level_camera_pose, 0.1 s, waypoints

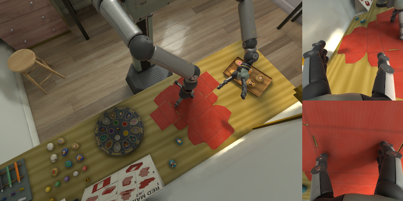R 184 957 358, 0 100 0, 69 0 72, 126, tips 0 -76 145, 23 74 147, 0 74 147, -23 74 147. L 455 850 359, -50 34 -80, -63 49 60, 126, tips 0 76 145, 23 -74 147, 0 -74 147, -23 -74 147. Base. Camera 976, -3 94 34, 100 4 0
R546739339500600500569500572126t500500500i500500500m500500500r500500500 L614712340450534420437549560126t500500500i500500500m500500500r500500500 B500500500

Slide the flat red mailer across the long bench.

R546740339500600500569500572126t500501500 L614712340451534420437550560126
